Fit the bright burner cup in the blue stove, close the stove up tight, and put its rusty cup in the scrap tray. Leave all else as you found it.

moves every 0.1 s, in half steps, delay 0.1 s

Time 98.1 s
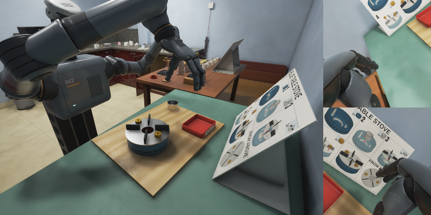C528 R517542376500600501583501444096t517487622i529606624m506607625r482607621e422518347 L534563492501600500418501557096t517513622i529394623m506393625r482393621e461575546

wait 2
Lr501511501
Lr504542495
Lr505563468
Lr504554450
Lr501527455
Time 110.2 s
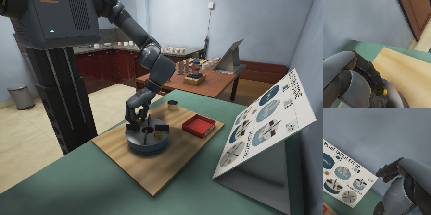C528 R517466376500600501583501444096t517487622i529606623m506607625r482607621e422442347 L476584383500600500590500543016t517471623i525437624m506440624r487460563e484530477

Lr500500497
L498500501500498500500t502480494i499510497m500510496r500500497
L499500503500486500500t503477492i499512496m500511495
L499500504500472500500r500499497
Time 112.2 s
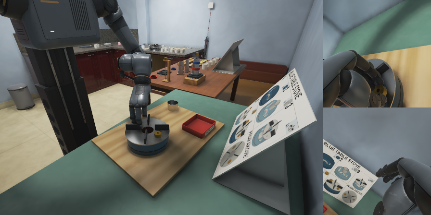C528 R517466375500600501583501444096t517487622i529606624m506607625r482607621e422442347 L476584384500600500492500600014t517470623i525437624m506441624r486457556e456547494

R496498501 L493496498500384500500t503479493i499512496
L492496496502382499500t503481494e430520447
L492496496501382497500e504502441
L497496497501382496500t503481494i499512496m500511495e538494427
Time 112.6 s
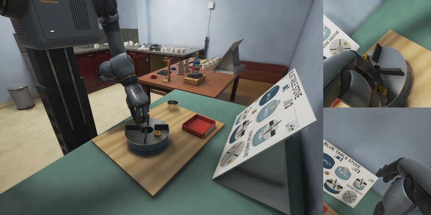C528 R517466376500600501583501444096t517487622i529606623m506607625r482607621e422442347 L475584384499600501420499560015t517470623i525437625m506440625r486457556e442552484

L504496499499380498500t504482494m500510495e502494406
L504494499500384500500i499511496m500509495e464492394
L499494498502406499500t503481494e478486408
L499494496502430499500t502485496i499507498m500506497e510484435
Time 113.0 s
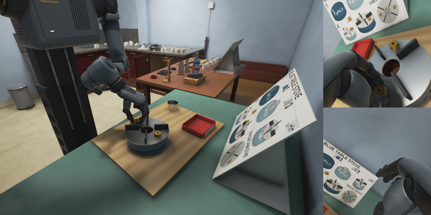C528 R517466376500600501583501444096t517487622i529606623m506607625r482607621e422442347 L476584383499600500402499481015t518471623i525438624m506441624r486457556e440550465

L501494497500462500500t500495499i500503499m500502499e521488465
L502492499500488500500t500501500i500499500m500499500
L503494501t500501500i500499500m500499500e512496498
Lt501501500i500498500m500498500
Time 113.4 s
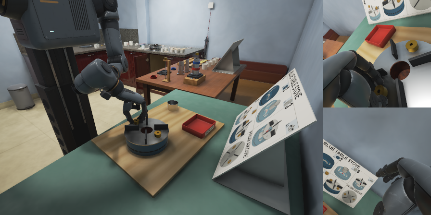C528 R517466375500600501583501444096t517487622i529606624m506607625r482607621e422442347 L475583383500600500409500458017t517473624i525437624m506440625r486457556e443549461

Lt501501500i500497500m500498500
Lt500504499i501494500m500493500r500501502
Li500496500m500492500r500501505
Lt500502500i500497500r500503506
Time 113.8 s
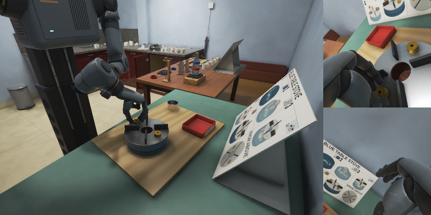C528 R517466376500600501583501444096t517487622i529606624m506607625r482607621e422442347 L476583383500600500409500458025t517476624i525433624m506436624r487458557e444548461

Lt500499500r500502506
L500498500500502500500r500501505
L500492500500524500500t500498500i500498500r500500504e527502522
L501484502500552500500i500499500e547502547
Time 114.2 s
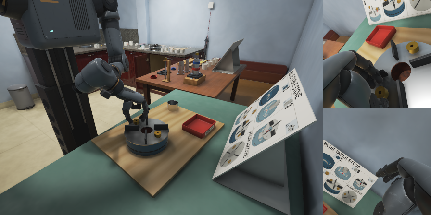C528 R517466376500600501583501444096t517487622i529606623m506607625r482607621e422442347 L476583383500600500409500459028t517477623i525431624m506432624r487460564e444548461

L501482504500582500500e563498575
L501484504501606502500r500500501e562494595
L499492504501618502500e570482605
L499498503499620503500e580464603
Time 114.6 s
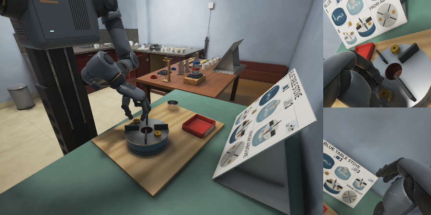C528 R517466376500600501583501444096t517487622i529606623m506607625r482607621e422442347 L476579383500600501403500525028t517476623i526430624m506431624r487460566e460547481

L501502502499622503500
L503502501499620503500
L503500501499620503500e597414552
L503498501499620503500
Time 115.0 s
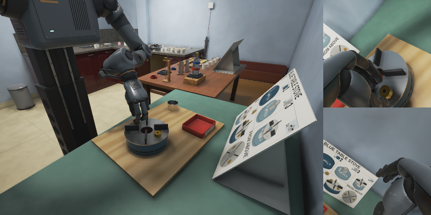C528 R517466376500600501583501444096t517487622i529606624m506607625r482607621e422442347 L475579384501600501449499586028t517476623i526430624m506431624r487460567e473538494

L505498502497612503500
L506500500499604504500
L506500500499598504500
L506498498499596503500e543440436
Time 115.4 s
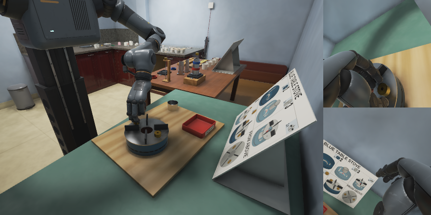C528 R517466376500600501583501444096t517487622i529606623m506607625r482607621e422442347 L476580384501600501538499592028t517476623i526430624m506431624r487460567e496512491

L503496497501594502500
L499494496501580504500
L499496496501562504500
L499498498501534502500
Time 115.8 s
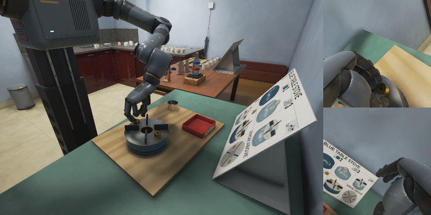C528 R517466376500600501583501444096t517487622i529606623m506607625r482607621e422442347 L476579384501600500585500552028t517476623i526430624m506431624r487460567e499508478

L500498500501512502500
hold
hold
L494504496
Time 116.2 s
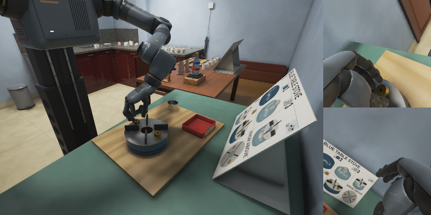C528 R517466376500600501583501444096t517487622i529606623m506607625r482607621e422442347 L476579384500600500590500543028t517476623i526430624m506431624r487460567e499508476

L487510494
L490516495
L495518498t500498500i500502500m500503500
L500516500t500495500i500504500m500505500
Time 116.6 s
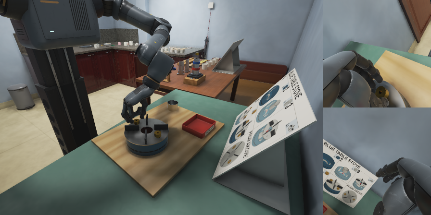C528 R517466376500600501583501444096t517487622i529606623m506607625r482607621e422442347 L474581383500600500590500543028t517476623i526430624m506431624r487460567e499509475

L500512500
L500508500t500496500i500504500m500505500
Lt500499500i500504500m500505500
Lt500501500i500504500m500502500
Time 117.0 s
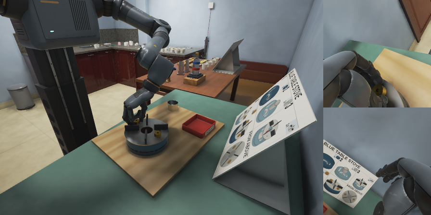C528 R517466376500600501583501444096t517487622i529606623m506607625r482607621e422442347 L475584383500600500590500543019t517472624i525435624m506436625r487460567e498511475

L498500501500496500500t500499500i500499500
L501500502499476498500t501491498i500502499m500503498r500499499
L501500502499450498500t501483495i500505498m500506497r500500497
L501502504500426500500t502480493i499509497m500509496
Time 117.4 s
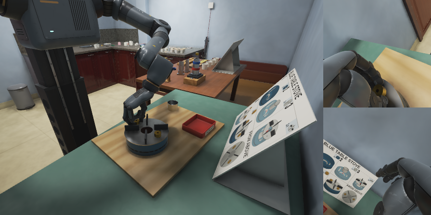C528 R517466375500600501583501444096t517487622i529606624m506607625r482607621e422442347 L475584383500600500584500554018t517471623i525436624m506437624r487460566e498511479

L499500503500410500500t502482494r500500497
L498500501500406500500i499510497r500500497
L498500501500404500500r500500497
L498500501499400498500r500500497e424592549
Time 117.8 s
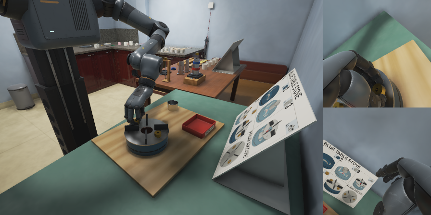C528 R517466376500600501583501444096t517487622i529606624m506607625r482607621e422442347 L474584383500600500535500594015t516468623i525436624m506437625r487460562e493518492

L498500501499390498500r500500497
L497500499502382499500
L499498498502378499500t503484495m500510496r500499498
L499498498501378497500e397578444
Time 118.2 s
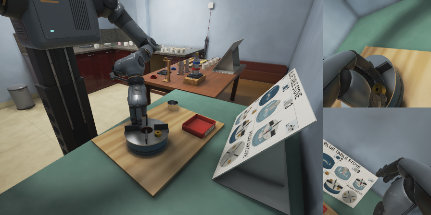C528 R517466376500600501583501444096t517487622i529606624m506607625r482607621e422442347 L474584383499600500467500594015t516469623i525436624m506437624r487460559e477535496

L500496500501378497500
L502496499501378497500r500499499e409544405
L502496499501376497500
L502496499501382497500
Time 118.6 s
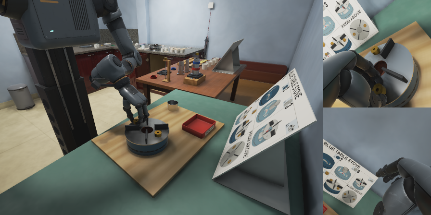C528 R517466376500600501583501444096t517487622i529606623m506607625r482607621e422442347 L475584383499600499403500523015t517469623i525436624m506439624r487458558e451550476

L499496498502402499500m500508496r500499499e445498405
L499494498502430499500t502486496i499507498m500506497e484488431
L499494498502460499500t501495499i500502499m500502499
L500494500t500501500i500499500m500499500r500501501
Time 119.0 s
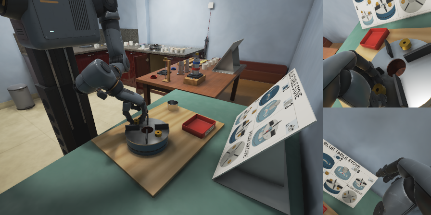C528 R517466375500600501583501444096t517487622i529606623m506607625r482607621e422442347 L475584383500600500408500461016t517470623i525436624m506438624r486457557e444549461

Lt500501500i500498500m500499500
L500494500t500501500i500498500m500498500
Lt500502500i500498500m500498500
Lt500503500i500497500m500497500
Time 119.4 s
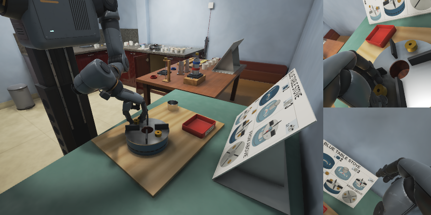C528 R517466376500600501583501444096t517487622i529606623m506607625r482607621e422442347 L475583383500600500409500458020t517472623i525434624m506436625r487458558e444548461

Li500499500
Li500499500m500496500r500501503
Lt500501500r500501505
L500500500500504500500i500499500r500501506
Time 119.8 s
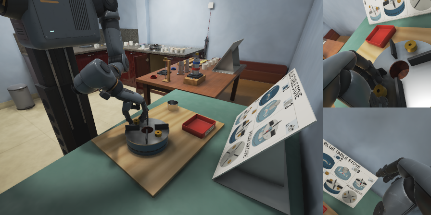C528 R517466376500600501583501444096t517487622i529606623m506607625r482607621e422442347 L475583383500600500409500458025t517474623i525432624m506433625r487459558e444548461

L500492500500524500500t500501500r500500506e521502522
L498484501500550500500r500500504e540502545
L499480503500582500500e559500575
L499484504501606502500r500500501e574492594
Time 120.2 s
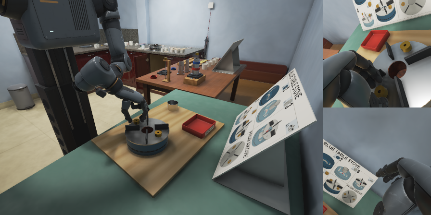C528 R517466375500600501583501444096t517487622i529606623m506607625r482607621e422442347 L475581382500600500402500483027t517475623i526431624m506431625r487459566e452549469

L499490504501618502500e584478604
L499496503499620503500e587460600
L500500500499620503500
L500502500499618503500
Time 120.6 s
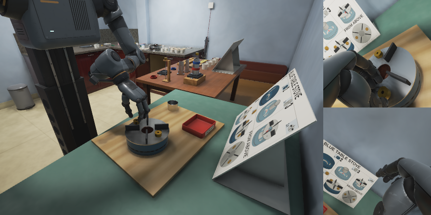C528 R517466376500600501583501444096t517487622i529606624m506607625r482607621e422442347 L474579383500600501423500564027t517475623i526431624m506431625r487460566e470541489

L501500502499620503500e595414551
L501500502499618503500
L503498501499610503500
L504498499499604504500
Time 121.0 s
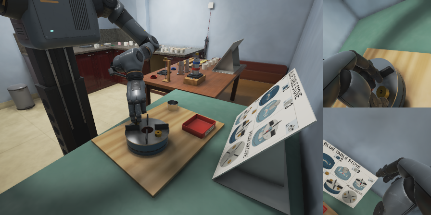C528 R517466376500600501583501444096t517487622i529606623m506607625r482607621e422442347 L474580383501600501499499600027t517475623i526431624m506431625r487459566e489522495

L506498498499598504500
L506498498499594504500e545432437
L503496497501592502500
L499494496499580503500
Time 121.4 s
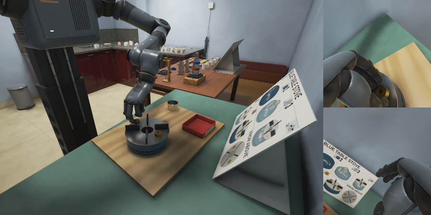C528 R517466376500600501583501444096t517487622i529606624m506607625r482607621e422442347 L475580383501600500559499581027t517475623i526431624m506431625r487459566e499509487

L497494497501562504500
L497498499501534504500
hold
hold
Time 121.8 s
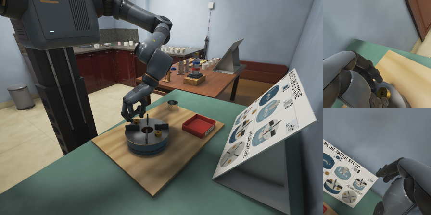C528 R517466376500600501583501444096t517487622i529606624m506607625r482607621e422442347 L474579383500600500588500547027t517475623i526431624m506431625r487459566e500507476

L500502500
L501512502
L501522502t500498500i500502500m500503500
L500520500t500495500i500504500m500505500
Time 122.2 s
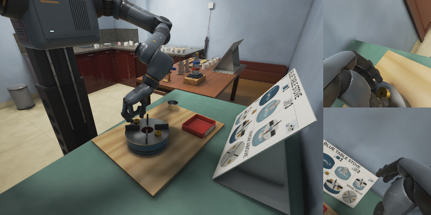C528 R517466376500600501583501444096t517487622i529606623m506607625r482607621e422442347 L474580383499600500588501547027t517475623i526431624m506431625r487459566e499507476

L500514500m500505500
L500506500499500498500t500496500i500504500m500505500
L500502500t500501500i500504500m500505500
Li500504500m500500499
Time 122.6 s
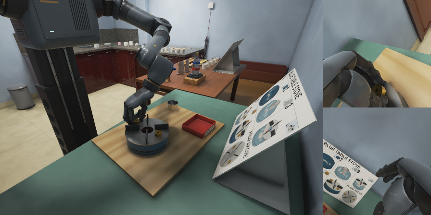C528 R517466376500600501583501444096t517487622i529606623m506607625r482607621e422442347 L474584383500600500588500547019t517472624i525435624m506436625r487459566e499509476

L500500500500496500500t500497499i500501500m500502499
L502500499500476500500t501488498i500503499m500505498r500500498
L503500501500452500500t502482495i500506498m500509497r500500497
L501502504501430497500t501486497m500507498
